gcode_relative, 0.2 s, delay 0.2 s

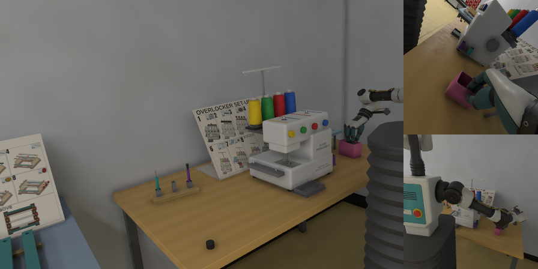R 365 -542 786, 9 16 -98, 46 87 18, 0, tips 15 40 124, 24 53 125, 6 53 125, -9 40 61, -21 40 55. Base. Camera -49 1036 1277, 65 -71 -25, -75 -65 -10

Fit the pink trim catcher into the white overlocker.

G91 G1 X2.4 Y1.9 Z23.8
